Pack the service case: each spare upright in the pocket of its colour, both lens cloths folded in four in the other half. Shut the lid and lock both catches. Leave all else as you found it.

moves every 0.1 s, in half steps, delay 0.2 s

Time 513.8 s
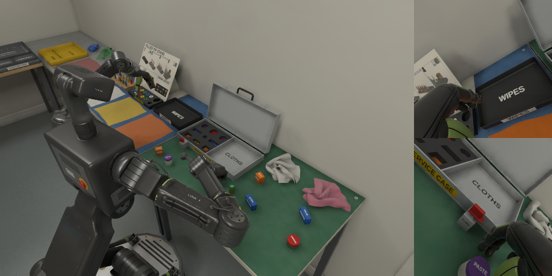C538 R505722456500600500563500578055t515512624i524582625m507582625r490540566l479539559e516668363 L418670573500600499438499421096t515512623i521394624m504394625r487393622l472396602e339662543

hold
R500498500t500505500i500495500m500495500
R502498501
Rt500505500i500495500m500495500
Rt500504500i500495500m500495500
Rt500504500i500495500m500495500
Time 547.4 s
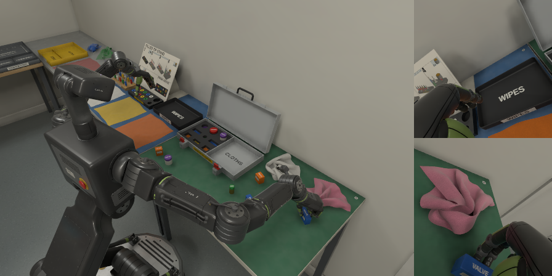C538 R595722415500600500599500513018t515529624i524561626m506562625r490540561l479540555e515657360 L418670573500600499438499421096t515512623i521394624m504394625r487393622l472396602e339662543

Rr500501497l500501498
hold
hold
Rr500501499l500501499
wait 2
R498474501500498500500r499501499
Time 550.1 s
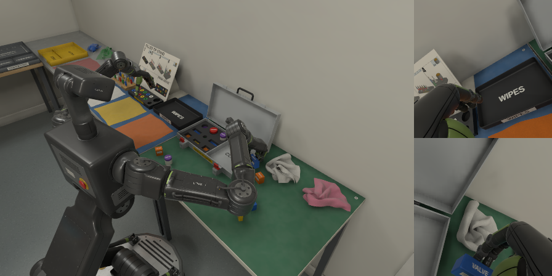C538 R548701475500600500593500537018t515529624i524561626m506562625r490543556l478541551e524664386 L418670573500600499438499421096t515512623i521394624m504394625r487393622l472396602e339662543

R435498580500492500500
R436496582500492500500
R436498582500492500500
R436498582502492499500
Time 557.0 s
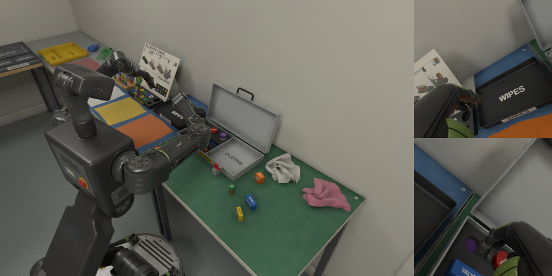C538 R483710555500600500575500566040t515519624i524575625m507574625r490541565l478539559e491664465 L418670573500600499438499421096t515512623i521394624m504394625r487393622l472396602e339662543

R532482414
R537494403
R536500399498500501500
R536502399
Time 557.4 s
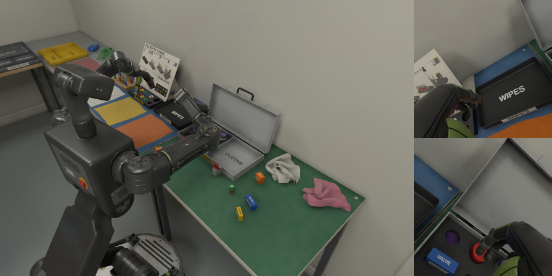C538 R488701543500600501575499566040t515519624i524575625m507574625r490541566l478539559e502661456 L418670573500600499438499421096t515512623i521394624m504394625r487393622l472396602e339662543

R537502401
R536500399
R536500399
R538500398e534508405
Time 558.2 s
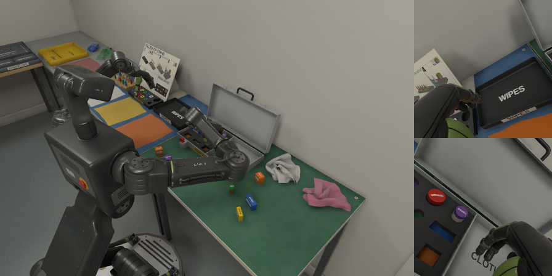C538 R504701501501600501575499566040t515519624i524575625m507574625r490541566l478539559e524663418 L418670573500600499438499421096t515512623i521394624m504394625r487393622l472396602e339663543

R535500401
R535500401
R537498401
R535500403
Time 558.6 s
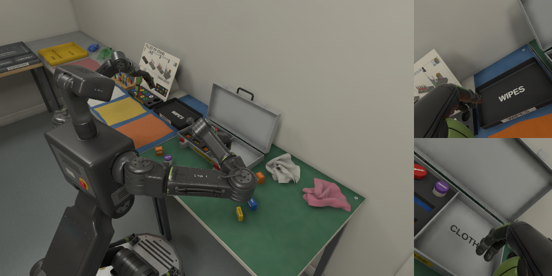C538 R513701481501600501575499566040t515519624i524575625m507574625r490541566l478539559e526661394 L418670573500600499438499421096t515512623i521394624m504394625r487393622l472396602e339663543

R534506405
R531516419
R523532440
R514540459
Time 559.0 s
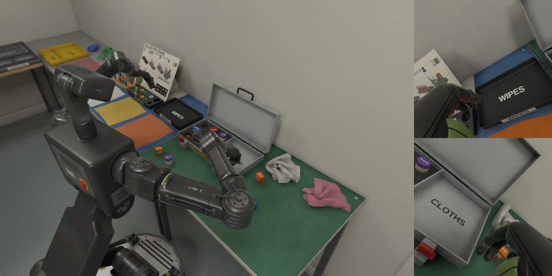C538 R521702460501600500575499566040t515519624i524575625m507574625r490541566l478539559e519657368 L418670573500600499438499421096t515512623i521394624m504394625r487393622l472396602e339663543

R508536475
R504524484
R502512491
R499502498500500500500
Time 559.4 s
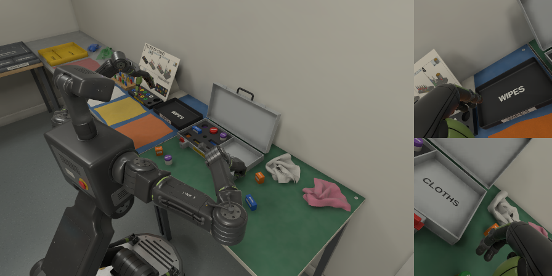C538 R525709450501600500575499566040t515519624i524575625m507574625r490541566l478539559e514654357 L418670573500600499438499421096t515512623i521394624m504394625r487393622l472396602e339663543

hold
hold
R499496498
R499498498t500501500
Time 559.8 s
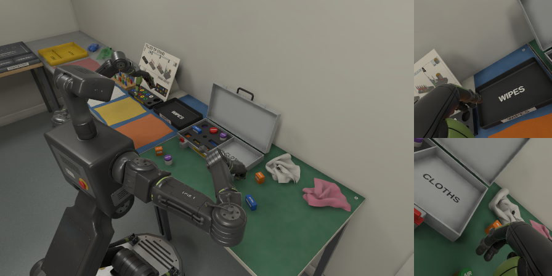C538 R525711449500600500575500566040t515519624i524575625m507574625r490541566l478539559e513654356 L418670573500600499438499421096t515512623i521394624m504394625r487393622l472396602e339663543

R498504499t501505500i499498500m500498500
R498512499t500501500m500499500
R498520499i500499500
R498526499
R498530499
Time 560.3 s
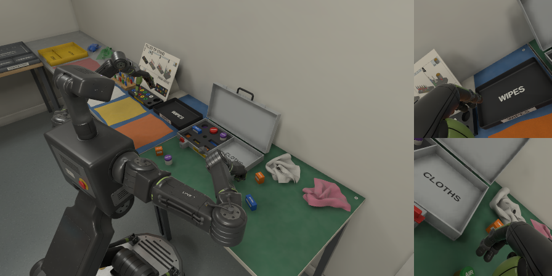C538 R525713449500600500575500566036t515522624i523573625m507573625r490541566l478539559e513654356 L418670573500600499438499421096t515512623i521394624m504394625r487393622l472396602e339663543

R498530499
R498522501
R498514499
hold
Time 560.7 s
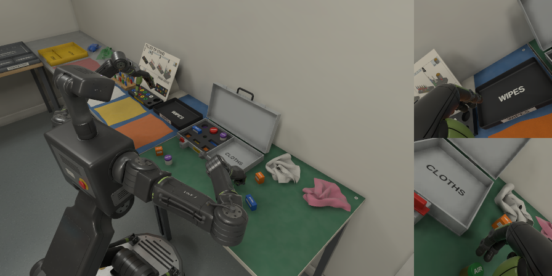C538 R525720449500600500575500566038t515521624i524573625m507573625r490541566l478539559e514655357 L418670573500600499438499421096t515512623i521394624m504394625r487393622l472396602e339663543

hold
hold
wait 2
R499498502
hold
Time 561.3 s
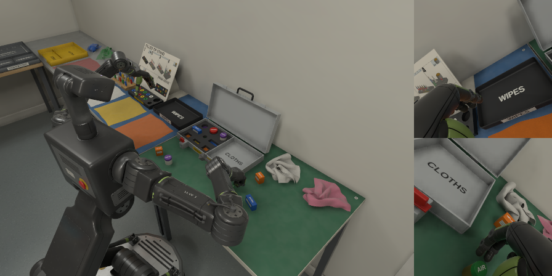C538 R525721449500600500575500566038t515521624i524573625m507573625r490541566l478539559e514656357 L418670573500600499438499421096t515512623i521394624m504394625r487393622l472396602e339663543

R498498501
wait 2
Rt500504500i500496500m500495500
hold
Rt500504500i500496500m500495500
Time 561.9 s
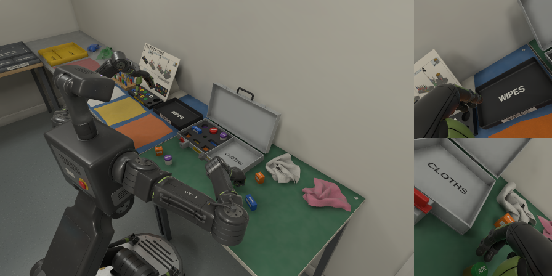C538 R524721450500600500575500566037t515521624i524573625m507573625r490541566l478539559e514656358 L418670573500600499438499421096t515512623i521394624m504394625r487393622l472396602e339663543

Rt500504500i500496500m500495500
Ri500496500m500495500
Rt500503500i500496500m500495500
Rt500504500i500496500m500495500
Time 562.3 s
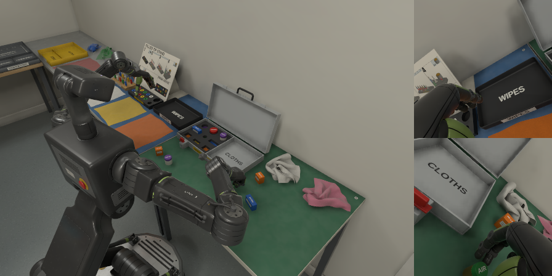C538 R524721450500600500575500566026t515526624i524567625m507566625r490541566l478539559e514656358 L418670573500600499438499421096t515512623i521394624m504394625r487393622l472396602e339663543

Rt500504500i500496500m500495500
Rt500504500i500495500m500495500
Rt500499500i500495500m500500499
Ri500495500
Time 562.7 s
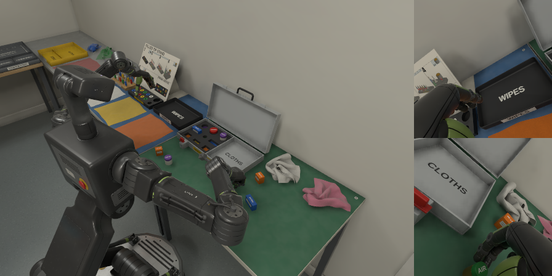C538 R524721450500600500575500566018t515529624i524562625m507561626r490541566l478539559e514656358 L418670573500600499438499421096t515512623i521394624m504394625r487393622l472396602e339663543

Rt500506499i499499500m500496499
Rt501511498i499499499m499494499r500500498l501501498
Rt501509498i499500499m500495499r500500497
Rt501508498i499497499r500500497l501500497
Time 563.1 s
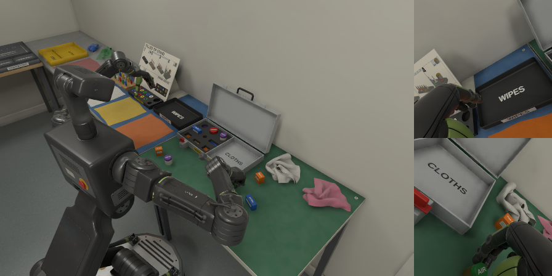C538 R524721450500600500575500566017t515529625i524560626m507560626r490541565l478539559e514656358 L418670573500600499438499421096t515512623i521394624m504394625r487393622l472396602e339663543

Rt500508498m500495498r500500497l500500497
Rr500500497
Rr500500497l500501498
hold
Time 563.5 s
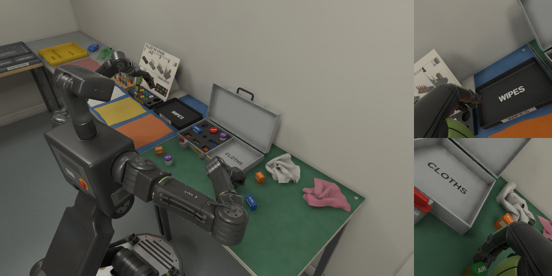C538 R524721450500600500575500566016t516530624i523561626m507560626r490541561l479539556e514656358 L418670573500600499438499421096t515512623i521394624m504394625r487393622l472396602e339663543

Rr500501498l500501498
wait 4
R498476499
R498450499501498502500
R498426501t499508498i500497499r500501499l500501499
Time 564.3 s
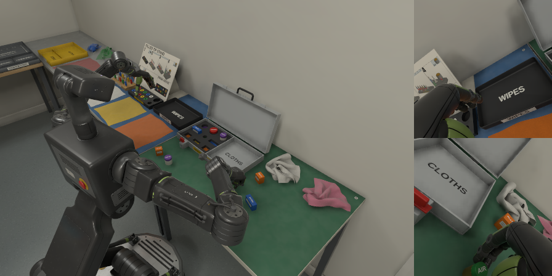C538 R524721450500600500575500566016t515530624i523561626m507560626r490541558l478541553e514656358 L418670573500600499438499421096t515512623i521394624m504394625r487393622l472396602e339663543

R497416505500498500500
R491422521
R485440542498498501500m499494498
R478464570t500510498i499497499m499493497r500501499e545516581
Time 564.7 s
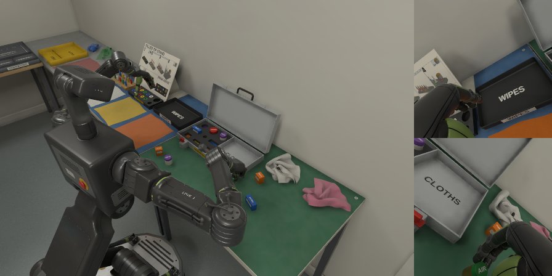C538 R524707450500600500574500567016t515530624i524560626m507560626r490542557l478541552e513654356 L418670573500600499438499421096t515512623i521394624m504394625r487393622l472396602e339663543

R473484589500498500500
R470494600l500500499
R468498600500498500500
R466498601500496500500
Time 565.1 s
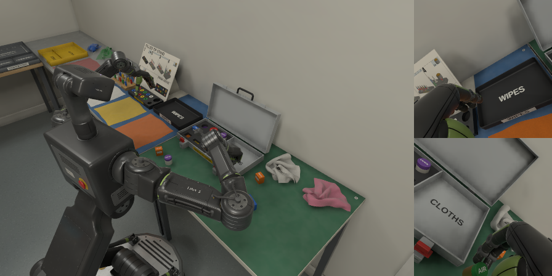C538 R520699464500600500573501568015t515530625i523560625m506559626r490543557l478542552e521657372 L418670573500600499438499421096t515512623i521394624m504394625r487393622l472396602e339662543

R465498599
R465498599501498498500
R467496598501498498500
R467496598t500510497i500496499r499500499
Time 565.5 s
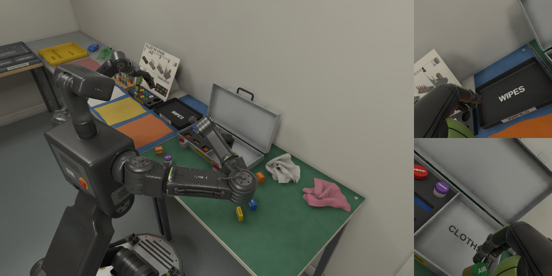C538 R514699483499600499572501569015t515530625i523560625m506559626r490543556l478542551e526661398 L418670573500600499438499421096t515512623i521394624m504394625r487393622l472396602e339662543

R467498598502498499500
R467498598502498499500
R469498598502498499500
R469498598502498499500
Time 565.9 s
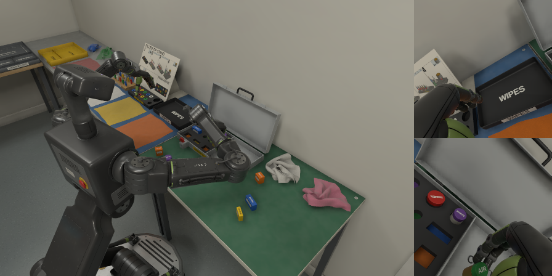C538 R505699507500600499571501570015t515530625i524560625m506559626r490543556l478542551e523663422 L418670573500600499438499421096t515512623i521394624m504394625r487393622l472396602e339662543

R468500596502498499500
R472514587502498499500
R477530573502498499500
R485548550502498499500
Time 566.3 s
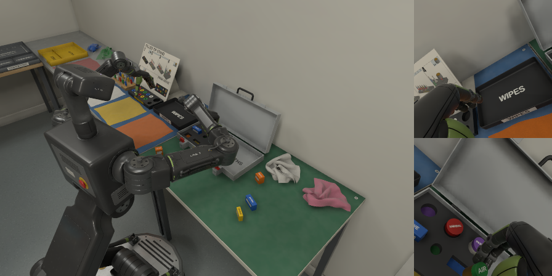C538 R498699529499600499570501571015t515530624i524560625m506559626r489543556l478542551e514662442 L418670573500600499438499421096t515512623i521394624m504394625r487393622l472396602e339662543

R492556531502498499500
R496552516
R496538509
R499520502
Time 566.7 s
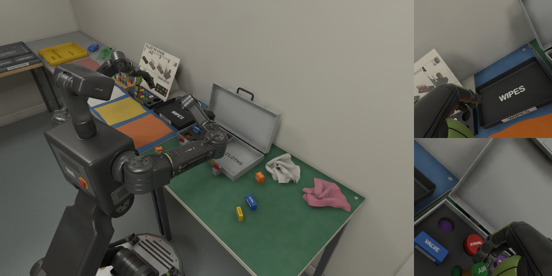C538 R494709541499600499569501572015t515530624i524560625m506559626r489543556l478542551e506665451 L418670573500600499438499421096t515512623i521394624m504394625r487393622l472396602e339662543

R499504498
hold
hold
hold
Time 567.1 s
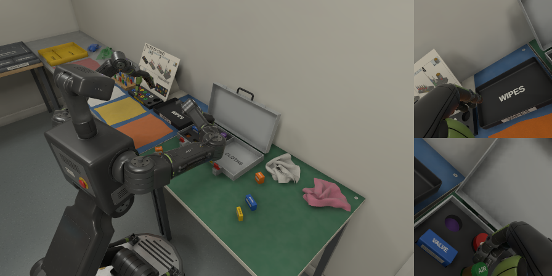C538 R493714543500600500569501572015t515530624i524560625m506559626r489543556l478542551e505668452 L418670573500600499438499421096t515512623i521394624m504394625r487393622l472396602e339662543

hold
R501498498
R503498495t499510497m500492496
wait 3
R499498498
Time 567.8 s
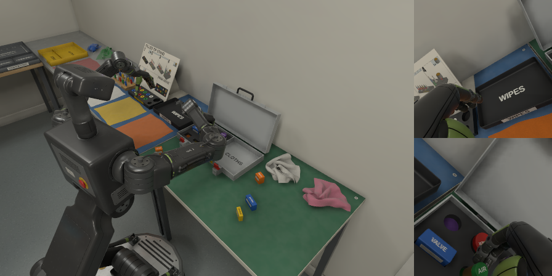C538 R494714543500600500569501572015t514529624i524559625m506559625r489543556l478542551e505668452 L418670573500600499438499421096t515512623i521394624m504394625r487393622l472396602e339662543

R500500500
R500502500
R502504499
R502506499
R502508499
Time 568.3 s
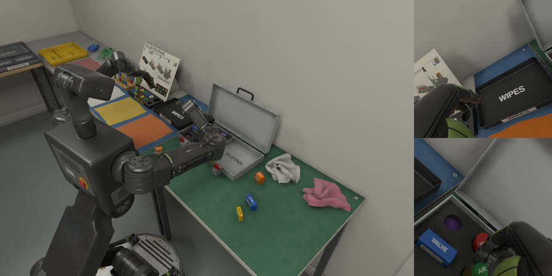C538 R494715543500600500569501572015t514529624i524559625m506559625r489543556l478542551e505668452 L418670573500600499438499421096t515512623i521394624m504394625r487393622l472396602e339662543

R501508498
R501508498
R499508498
R499506498
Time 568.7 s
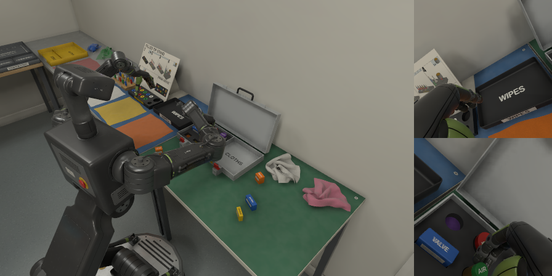C538 R494717543500600500569501572015t514529624i524559625m506559625r489543556l478542551e504669452 L418670573500600499438499421096t515512623i521394624m504394625r487393622l472396602e339662543

R499504496
R499504496
hold
R501500498
